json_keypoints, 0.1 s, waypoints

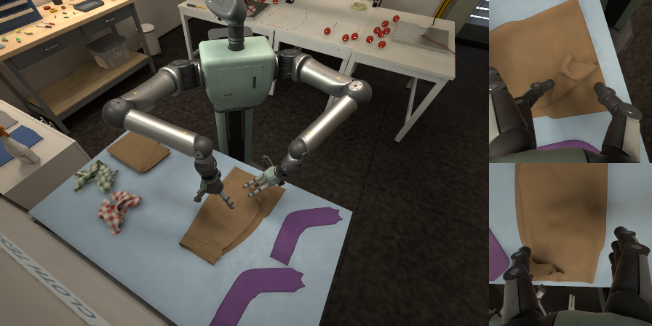R 510 -175 943, 5 6 -100, -64 -76 -8, 126, tips 0 -75 145, 23 74 147, 0 74 147, -23 73 147. L 441 49 904, -31 -34 -89, -46 87 -18, 64, tips 0 48 145, 23 -103 129, 0 -34 147, -23 -102 129. Base. Camera 996 -150 1824, -59 12 -80, 19 98 0
{"right": {"points": [503.2, -182.4, 1062.5, 556.5, -119.3, 948.8, 462.7, -230.7, 937.0], "thumb": [0.0, -75.4, 144.8], "index": [23.0, 74.2, 146.6], "middle": [0.0, 74.0, 146.8], "ring": [-23.0, 73.5, 146.7]}, "left": {"points": [478.0, 90.5, 1010.1, 422.1, 85.8, 896.1, 460.3, 12.8, 911.1], "thumb": [0.0, 47.5, 144.9], "index": [23.0, -103.0, 128.8], "middle": [0.0, -33.9, 146.8], "ring": [-23.0, -102.2, 129.1]}, "base": [0.0, 0.0, 0.000]}

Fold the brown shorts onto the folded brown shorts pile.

{"right": {"points": [503.1, -182.5, 1062.3, 556.7, -119.2, 948.9, 463.0, -230.6, 936.5], "thumb": [0.0, -75.5, 145.4], "index": [23.0, 74.3, 147.1], "middle": [0.0, 73.8, 146.9]}, "left": {"points": [467.2, 77.4, 1010.8, 419.2, 76.2, 894.4, 451.0, 7.6, 907.3], "thumb": [0.0, 40.5, 144.9], "index": [23.0, -103.1, 129.0], "middle": [0.0, -32.2, 147.0], "ring": [-23.0, -102.0, 129.3]}, "base": [0.4, 0.6, 0.000]}
